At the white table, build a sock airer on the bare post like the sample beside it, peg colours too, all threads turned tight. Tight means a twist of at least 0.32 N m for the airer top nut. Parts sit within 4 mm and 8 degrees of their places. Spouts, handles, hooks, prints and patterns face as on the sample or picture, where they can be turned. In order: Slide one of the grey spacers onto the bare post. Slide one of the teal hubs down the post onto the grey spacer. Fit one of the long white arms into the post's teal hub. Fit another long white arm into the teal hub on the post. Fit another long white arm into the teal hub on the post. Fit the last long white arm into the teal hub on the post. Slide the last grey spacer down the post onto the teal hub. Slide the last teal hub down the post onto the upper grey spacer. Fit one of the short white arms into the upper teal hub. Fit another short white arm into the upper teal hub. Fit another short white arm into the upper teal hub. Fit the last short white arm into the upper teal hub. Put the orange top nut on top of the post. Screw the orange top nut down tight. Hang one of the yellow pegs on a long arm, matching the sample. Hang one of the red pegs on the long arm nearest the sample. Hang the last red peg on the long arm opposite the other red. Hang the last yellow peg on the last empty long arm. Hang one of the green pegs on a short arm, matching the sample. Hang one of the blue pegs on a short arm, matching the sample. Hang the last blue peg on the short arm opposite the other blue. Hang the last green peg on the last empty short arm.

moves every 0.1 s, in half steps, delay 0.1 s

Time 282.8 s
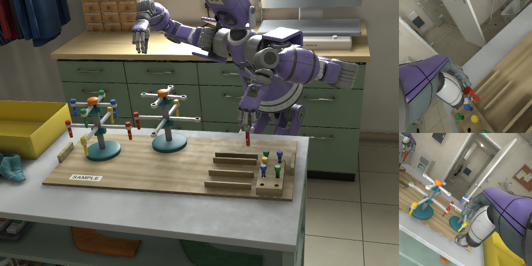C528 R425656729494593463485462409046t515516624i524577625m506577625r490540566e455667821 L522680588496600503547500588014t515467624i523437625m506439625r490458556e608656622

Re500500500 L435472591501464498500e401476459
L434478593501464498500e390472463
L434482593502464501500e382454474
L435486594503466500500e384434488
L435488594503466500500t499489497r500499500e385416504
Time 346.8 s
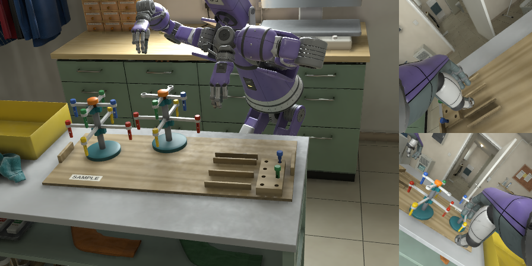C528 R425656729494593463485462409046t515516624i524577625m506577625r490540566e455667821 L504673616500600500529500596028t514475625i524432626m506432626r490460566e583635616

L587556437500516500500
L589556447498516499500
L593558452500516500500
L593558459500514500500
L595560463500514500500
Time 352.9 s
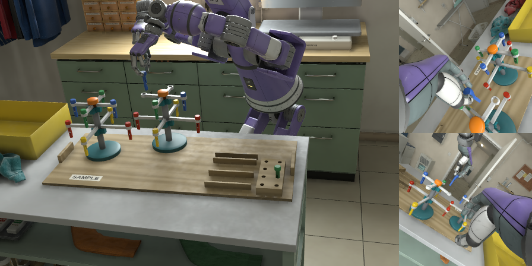C528 R425656729494593463485462409046t515516624i524577625m506577625r490540566e455667821 L433651652501600499571500571014t515469624i524440626m506440625r490457556e521617640

L488520509
hold
L500500500500500500500
hold
hold
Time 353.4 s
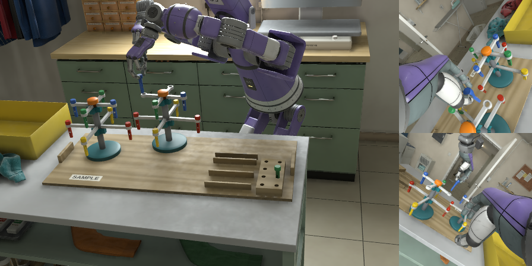C528 R425656729494593463485462409046t515516624i524577625m506577625r490540566e455667821 L430655654500600499572500570014t515469624i524440626m506440625r490457556e517619642

hold
L501500508502500501500
L504502518
L505504524503500502500
L505506524503500502500
L503508512
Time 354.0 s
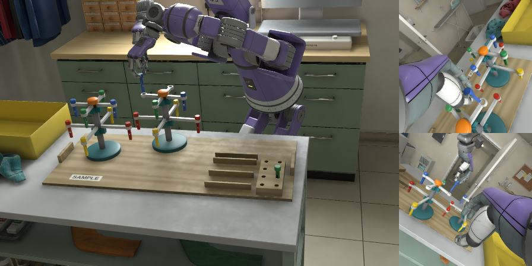C528 R425656729494593463485462409046t515516624i524577625m506577625r490540566e455667821 L431655658499600501572500570014t515469624i524440626m506440625r490457556e517619642

L500510500
L498512493
L499512494
L500512497
L500512500
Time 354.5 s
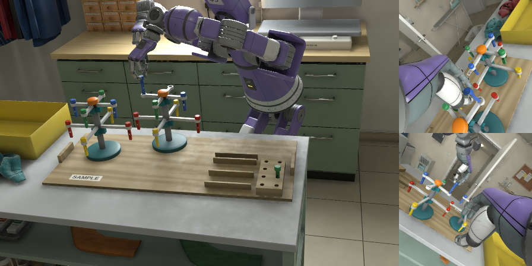C528 R425656729494593463485462409046t515516624i524577625m506577625r490540566e455667821 L431658658498600502572500570014t515469624i524440626m506440625r490457556e517620641

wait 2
L500500500
hold
L500500500500502500500
L500502500500508500500t501488497i498509497
L500506500500518500500
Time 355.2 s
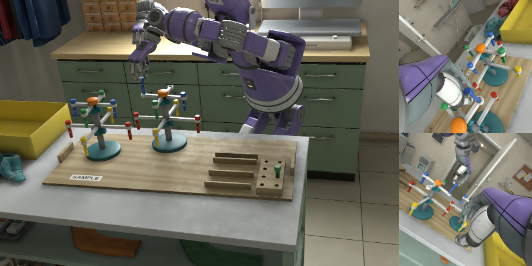C528 R425656729494593463485462409046t515516624i524577625m506577625r490540566e455667821 L431659658499600502572500569014t515469624i524440626m506440625r490457556e517621641

L500508500500528500500e514508481
L500510500500534500500
L500512500500538500500
L500512500502538501500
L501512498500540500500
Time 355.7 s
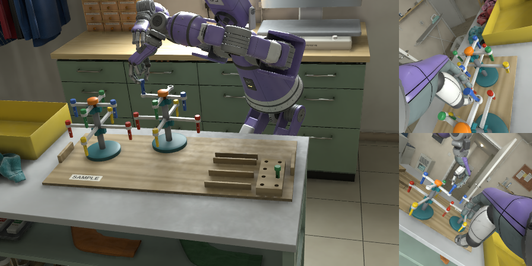C528 R425656729494593463485462409046t515516624i524577625m506577625r490540566e454667821 L431662658499600502589500546014t514469625i524440626m506440625r490457556e520624636

L500512500500540500500
L500512500500540500500
L500512500500540500500
L501514498500540500500e508522483
L500512500500540500500
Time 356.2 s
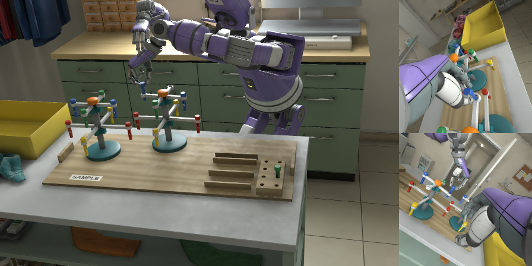C528 R425656729494593463485462409046t515516624i524577625m506577625r490540566e454667821 L431665658500600502599500512014t514469625i524441626m506440625r490457556e522631630

L500512500500540500500
L500512500503540500500
L501512498503540500500
L501514498500540500500
L500514500499538502500
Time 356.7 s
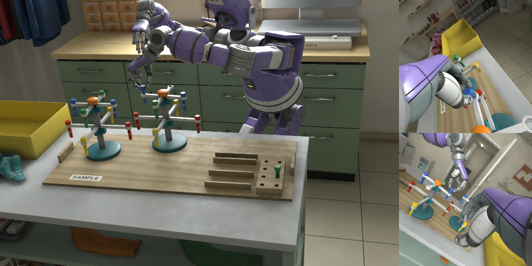C528 R425656729494593463485462409046t515516624i524577625m506577625r490540566e455667821 L431668658501600503597500476014t514469625i524440626m506440625r490457556e522639627

L499512502500538500500
L500512500500540500500
L502512501500538500500
L502510501500532500500
L500508500498524499500
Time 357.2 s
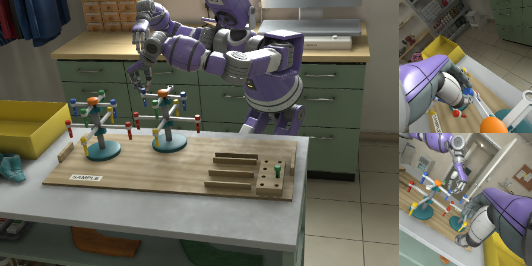C528 R425656729494593463485462409046t515516624i524577625m506577625r490540566e455667821 L431671658501600502584500445014t514469625i524440626m506440625r490457556e518645628

L499504494498516499500
L499502492e495498504
L499502492500504500500e500496500
hold
hold
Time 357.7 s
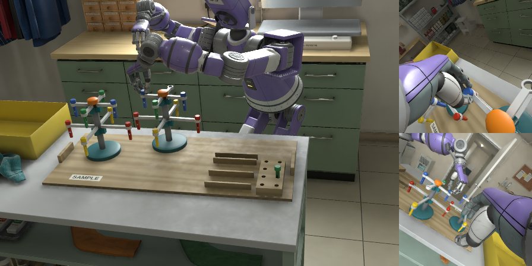C528 R425656729494593463485462409046t515516624i524577625m506577625r490540566e455667821 L431672657502600502577500436014t514469625i524440626m506440625r490457556e516646629

hold
L500498500t501494498i499505498m500502499
Lt500499500i500501500m500501500
Lt500501500i500499500m500499500
L501498498t500501500i500498500m500498500
L500496500t500502500i500498500m500497500
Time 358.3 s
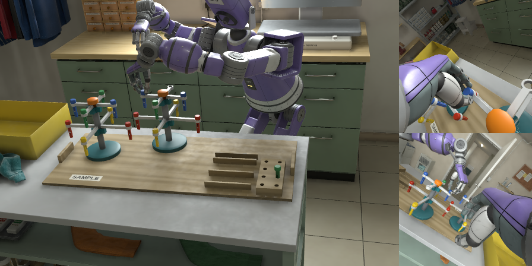C528 R425656729494593463485462409046t515516624i524577625m506577625r490540566e455667821 L431672657502600502577500437016t514470625i524439626m506439626r490457556e516646629

L500490500t500503500i500497500m500497500
L503476500500498500500t501505500i499492500m500494500r500501504
L506466495500494500500t501503500i499494499m500496500r500501505
L522464484500490500500r500501505
L539472467500486500500r500501505
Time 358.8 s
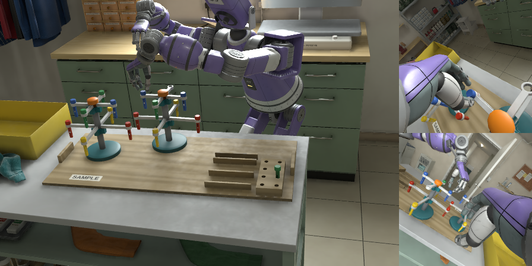C528 R425656729494593463485462409046t515516624i524577625m506577625r490540566e455667821 L431667657502600502579500438027t514474625i524432626m506433626r490458559e516644630

L563482449500484500500i500501500r500501505e567494453
L579490437500484500500i500501500r500501504e588498446
L589500431500484500500r500501503e595508446
L589510431500484500500e597516453
L587518433500484500500e597520460
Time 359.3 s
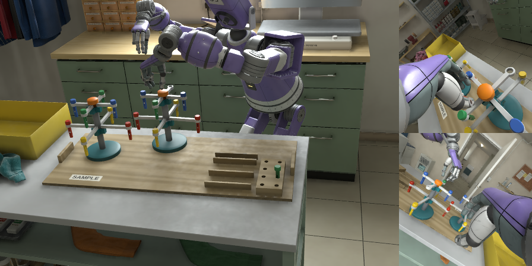C528 R425656729494593463485462409046t515516624i524577625m506577625r490540566e455667821 L448664644501600502586500449028t515475625i523432625m506432626r490460565e534643618

L589530434498482499500e602526466
L589536437498482499500e602528474
L588544438501482498500e603528482
L585544439500482500500
L585544436500482500500
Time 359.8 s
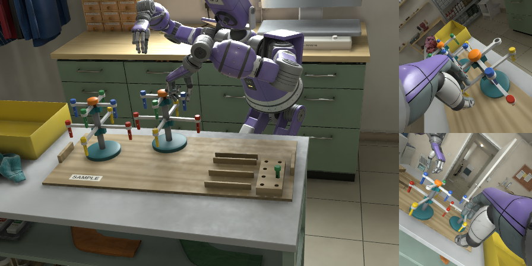C528 R425656729494593463485462409046t515516624i524577625m506577625r490540566e455667821 L471671627500600501593500464028t515475625i523432625m506432626r490460566e561649611

L586540434498482499500
L586538434500482497500
L586536434501482498500
L585536433500484500500e586512522
L585534433498484499500
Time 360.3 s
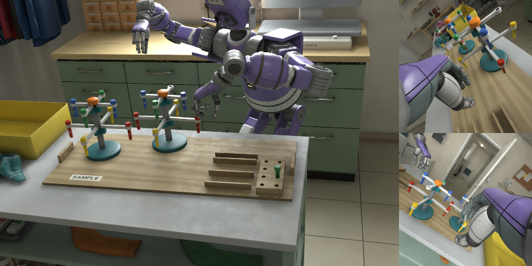C528 R425656729494593463485462409046t515516624i524577625m506577625r490540566e455667821 L493682610500600501598500480028t515475625i523432625m506432626r490460566e586656612

L585534433498484499500
L587536433500484500500
L586534432500484500500
L587534430498484499500
L585536433498484499500
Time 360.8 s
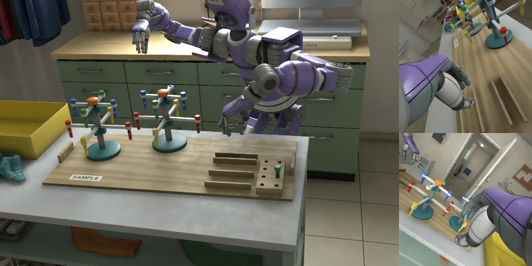C528 R425656729494593463485462409046t515516624i524577625m506577625r490540566e455667821 L516691593500600501600500494028t515475625i523432625m506432626r490460566e604659620

L583536435498484499500
L583536435500484500500
L582538436500486500500
L572536444498488499500
L552532457498490499500
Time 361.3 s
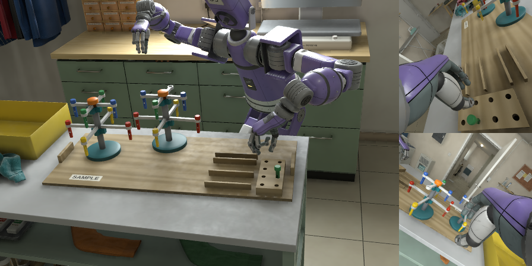C528 R425656729494593463485462409046t515516624i524577625m506577625r490540566e455667821 L538700577500600501600500508028t515475625i523432625m506432626r490460566e614659626

L534526471500492500500
L518514486
hold
hold
hold
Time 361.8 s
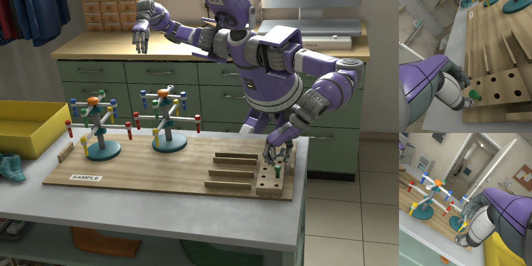C528 R425656729494593463485462409046t515516624i524577625m506577625r490540566e455667821 L546705570500600500599500513028t515475625i523432625m506432626r490460566e616659628

hold
L499510502
L498520503
L499526504
L500524500498500499500
L500518500
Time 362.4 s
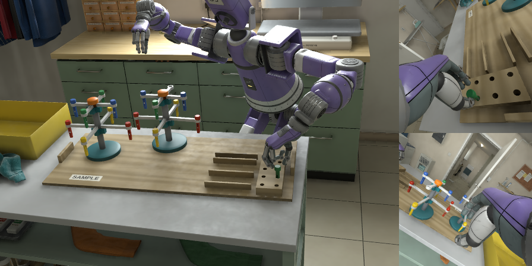C528 R425656729494593463485462409046t515516624i524577625m506577625r490540566e454667821 L546709570500600500599500513028t515475625i523432625m506432626r490460566e616660628

L500510500t500496500i500503500m501503500
L500504500t500494500i500505500m501506500
Lt500494500
Lt500495500i500505500m500506500
Lt500495500i500505500m500506500
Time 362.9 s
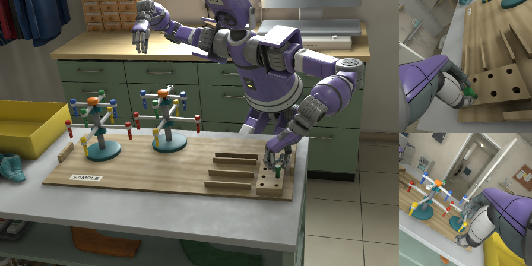C528 R425656729494593463485462409046t515516624i524577625m506577625r490540566e454667821 L546711570500600499599500513018t515470625i523436625m507437626r490460566e616660628

Lt500500499i500505500m500501500
Lt501494498i500501499m499502498
L500502500t501489496i499502498m499504497r500499498
Lt501487497i499503499r500500497
Lt501491498i499504499
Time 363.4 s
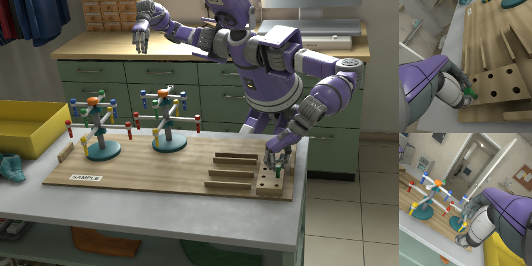C528 R425656729494593463485462409046t515516624i524577625m506577625r490540566e454667821 L546711570500600499599500513015t515469624i524438625m506439625r490460566e616660628

Lr500500497
L500496500r500500497
L500478500t500492498
L500456500r500500497
L498448503500502500500
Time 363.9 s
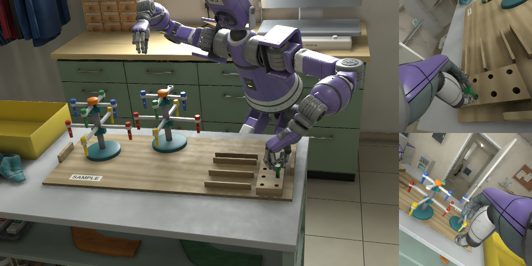C528 R425656729494593463485462409046t515516624i524577625m506577625r490540566e454667821 L546710570501600500599499513015t515468624i523438626m506439625r490460561e616660628

L494452508
L479452522500508500500r500499498
L463452540500512500500
L447450558500516500500
L439450569500518500500m500504499r500499498
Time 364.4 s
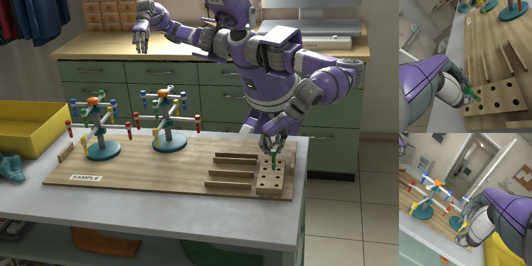C528 R425656729494593463485462409046t515516624i524577625m506577625r490540566e455667821 L542697575500600499600500508015t515468624i523438626m506439625r490459558e615659627

L433450577502520501500
Re499500502 L434452578503520500500t501491497i499505498r500499499e474492481
L436454577501520498500e471492479
L434452578500520500500t501490497m500505498r500499500e466492475
L435456581502520501500e460492473
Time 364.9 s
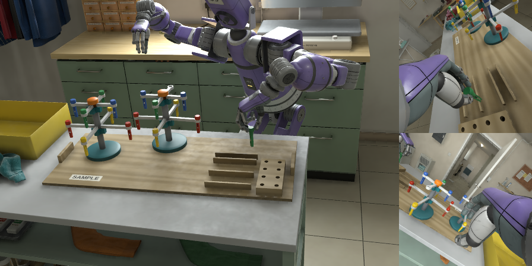C528 R425656729494593463485462409046t515516624i524577625m506577625r490540566e454667821 L525684594501600499600499491014t515468624i523438625m506439626r490458556e610657623

L438454581502518501500e455488474
L437454585500520500500i499506498e446486472
L438454583500520500500e439484475
L438456581502520501500e433480475
L436456582502520501500e427474478
